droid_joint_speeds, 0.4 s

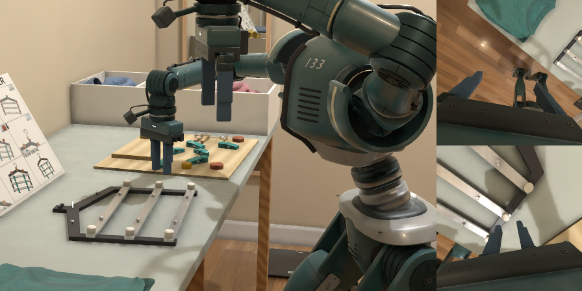R joints 69 73 -76 121 81 -88 15, 372 -315 65, 1 0 -100, 53 -85 1, 32. L joints 145 63 -115 103 -61 109 -140, 371 330 346, 0 0 -100, 0 -100 0, 110. Torso joints 346. Base. Camera 585 1377 556, -20 -95 -25, -98 20 2

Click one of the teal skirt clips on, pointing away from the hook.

[-0.18, 0.79, 0.01, 0.10, 0.14, 0.31, 0.05, 0.71, 0.00, 0.00, 0.00, 0.00, 0.00, 0.00, 0.00, 0.00, 0.000, 0.000, 0.000, 0.000]
